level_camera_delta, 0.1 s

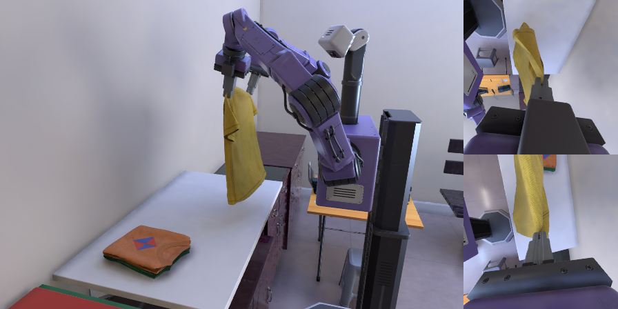R 72 167 1339, -33 91 -26, -92 -26 28, 2. L -10 139 1073, -13 91 40, -93 -25 28, 3. Base. Camera 610, 0 30 95, 100 0 0

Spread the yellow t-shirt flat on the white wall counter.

R503499499500500500498 L503499499500500501501 B500500500
